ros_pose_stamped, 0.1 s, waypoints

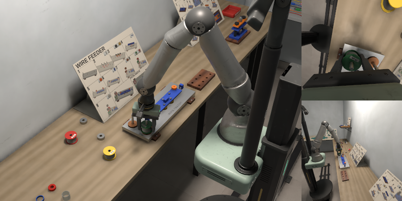R 386 159 52, 0 0 -100, 92 39 0, 51. Base. Camera -342 1155 1201, 45 -63 -63, -82 -58 0
pose: {position: {x: 0.3859, y: 0.1588, z: 0.0521}, orientation: {x: 0.552, y: 0.834, z: 0.000, w: 0.000}}
gripper: {position: 0.0514}
base: {forward: 0.0000, left: 0.0000, turn_left: 0.000}

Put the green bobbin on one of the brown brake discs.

pose: {position: {x: 0.3859, y: 0.1588, z: 0.0501}, orientation: {x: 0.552, y: 0.834, z: 0.001, w: 0.001}}
gripper: {position: 0.0624}
base: {forward: 0.0001, left: 0.0004, turn_left: 0.000}
